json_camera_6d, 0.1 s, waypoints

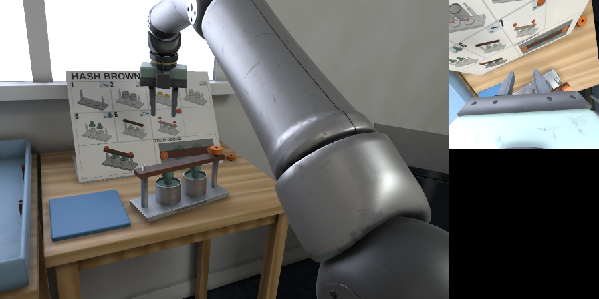R -159 -101 873, -10 86 49, 99 2 17, 41. Base. Camera 421, 8 -93 -36
{"arm": {"position": [-0.159, -0.101, 0.873], "rotation": [-0.135, -0.502, 0.854, 0.986, 0.019, 0.167], "gripper": 0.041}, "base": [0.000, 0.000, 0.000]}

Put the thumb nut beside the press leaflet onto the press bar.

{"arm": {"position": [-0.177, -0.097, 0.883], "rotation": [-0.412, -0.505, 0.759, 0.899, -0.090, 0.428], "gripper": 0.041}, "base": [0.000, 0.000, 0.000]}
